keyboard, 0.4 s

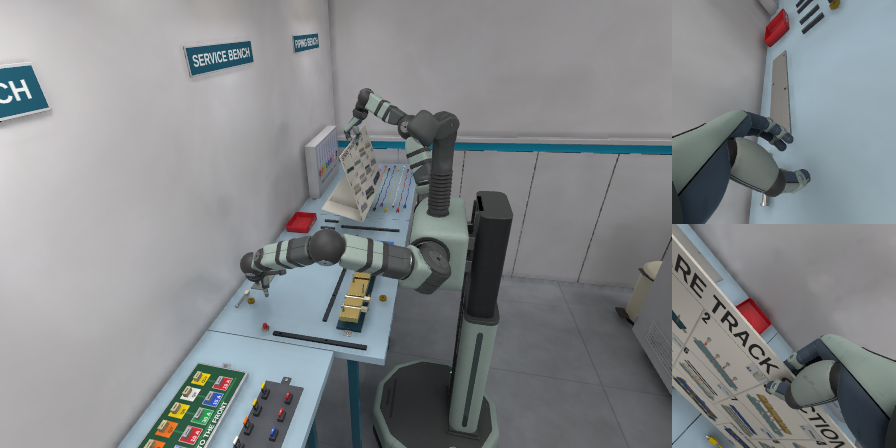R 58 457 1566, 24 97 -6, -94 25 25, 0, tips 13 32 104, 18 42 105, 4 43 105, -10 42 101. L -286 778 982, 5 100 0, 23 -1 -97, 35, tips 13 -16 104, 20 -64 105, 5 -64 105, -9 -34 55. Base. Camera 842, -3 48 88, 100 6 0

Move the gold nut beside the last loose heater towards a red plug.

L> a55 f27 w8 q6 j2 thumb 0 -2 0
